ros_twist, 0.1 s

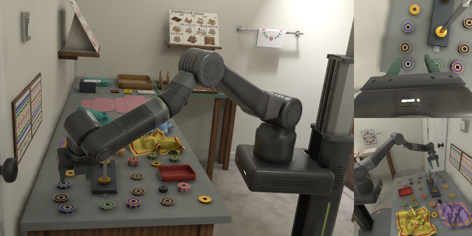R 736 254 103, 18 -48 -86, -93 -37 1, 62. Base. Camera 530 1231 592, -8 -96 -28, -100 6 8

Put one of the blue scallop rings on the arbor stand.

twist: {linear: {x: 0.053, y: 0.051, z: -0.104}, angular: {x: -0.09, y: -0.05, z: 0.17}}
gripper: {position: 0.062}
cmd_vel: {linear: {x: 0.000, y: 0.000}, angular: {z: 0.00}}
